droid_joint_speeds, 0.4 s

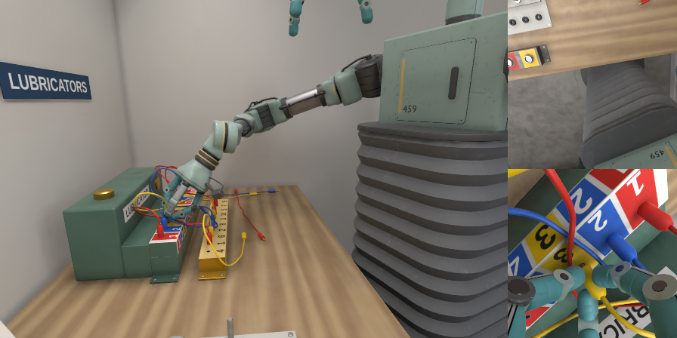R joints 64 47 -77 99 57 -76 80, 638 -281 112, 64 -4 -77, 77 3 64, 10, tips 0 -16 147, 12 1 144, -12 2 144. L joints 130 8 -85 84 -98 129 -54, 382 -22 519, 0 0 -100, 0 -100 0, 142, tips 0 82 147, 71 -41 147, -71 -41 147. Torso joints 473. Base. Camera 713 440 384, -39 -89 -23, -91 40 -3

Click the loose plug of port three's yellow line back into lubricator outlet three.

[0.23, -0.11, -0.04, -0.25, 0.69, -0.27, -0.22, 0.77, 0.000, -0.017, -0.001, 0.071, 0.046, 0.035, -0.064, 0.036, 0.034, 0.00, 0.01, 0.01, 0.02, 0.00, 0.00, 0.01, 0.00, 0.000, 0.000, 0.000, 0.000, 0.000, 0.000, 0.000, 0.000, 0.000, 0.000, 0.000, 0.000, 0.000]
